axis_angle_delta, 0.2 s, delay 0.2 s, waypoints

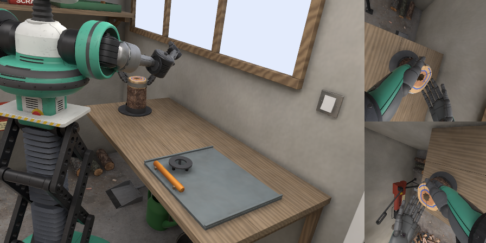R 637 -151 269, -15 98 -16, 49 -7 -87, 29, tips 55 104 75, 26 143 97, 4 153 102, -18 144 98, -40 123 85. L 637 -103 269, 40 -91 -15, -39 -31 87, 30, tips 55 -104 74, 27 -143 97, 4 -154 102, -17 -144 98, -40 -123 85. Base. Camera -930 -669 643, 91 15 -38, 20 -97 11

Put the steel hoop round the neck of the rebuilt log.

right position: -0.4 0.9 -0.2; rotation: 0.89 0.20 0.42 3.0; gripper: 1.4; thumb: 0.1 0.0 0.0; index: 0.0 0.0 0.0; middle: -0.1 -1.1 1.1; ring: 0.1 -0.7 0.7
left position: 0.0 -0.9 -0.1; rotation: -0.92 -0.31 -0.23 3.0; gripper: 2.9; index: 0.0 0.0 0.0; middle: 0.0 0.1 0.0; ring: 0.1 1.9 1.6; little: 0.0 0.0 0.0
base: 0.0 0.0 0.0
